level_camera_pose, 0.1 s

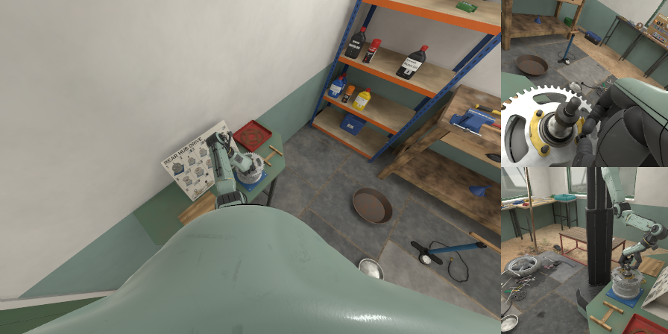R -27 849 517, 7 99 13, 88 -1 -47, 0, tips 21 41 128, 24 68 131, 8 53 82, -13 49 74. Base. Head -3 58. Camera 992, 0 85 53, 100 0 0
R493712379507599513588499453000t500500500i500500500m500500500r500500500 B500500500 E500500

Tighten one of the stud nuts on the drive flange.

R493712380510599510571500430000t502509496i501491496m500500496r500501497
